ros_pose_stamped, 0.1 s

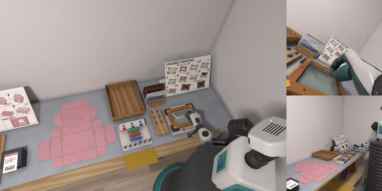R 234 -400 96, 42 -50 -76, 40 -65 65, 0, tips 15 40 124, 24 52 126, 7 53 124, -10 43 56, -22 42 51. Base. Camera 385 362 1292, 15 -55 -82, -94 -34 6
pose: {position: {x: 0.2336, y: -0.4001, z: 0.0955}, orientation: {x: 0.897, y: 0.274, z: 0.136, w: 0.320}}
gripper: {position: 0.0000}
thumb: {thumb_x: 0.0152, thumb_y: 0.0401, thumb_z: 0.1242}
index: {index_x: 0.0238, index_y: 0.0520, index_z: 0.1256}
middle: {middle_x: 0.0067, middle_y: 0.0534, middle_z: 0.1240}
ring: {ring_x: -0.0099, ring_y: 0.0435, ring_z: 0.0556}
little: {little_x: -0.0218, little_y: 0.0418, little_z: 0.0507}
base: {forward: 0.0000, left: 0.0000, turn_left: 0.000}

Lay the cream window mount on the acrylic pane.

pose: {position: {x: 0.2296, y: -0.3956, z: 0.0788}, orientation: {x: 0.904, y: 0.284, z: 0.132, w: 0.292}}
thumb: {thumb_x: 0.0170, thumb_y: 0.0504, thumb_z: 0.1208}
index: {index_x: 0.0224, index_y: 0.0464, index_z: 0.1235}
middle: {middle_x: 0.0057, middle_y: 0.0505, middle_z: 0.1231}
ring: {ring_x: -0.0100, ring_y: 0.0437, ring_z: 0.0554}
little: {little_x: -0.0211, little_y: 0.0410, little_z: 0.0514}
